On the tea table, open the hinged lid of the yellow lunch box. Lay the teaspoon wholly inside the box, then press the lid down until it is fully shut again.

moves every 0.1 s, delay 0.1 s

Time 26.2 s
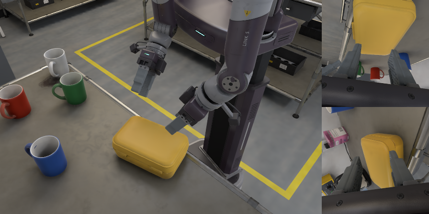C543 R482644409463564432531577556050e500539434 L509639371448584518453489413050e545523373

hold
hold
hold
hold
hold
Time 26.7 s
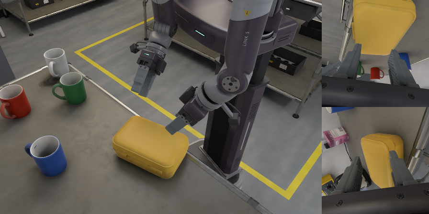C543 R482644408463564432531577556050e500539434 L509639371448584518453489413050e545523373

done
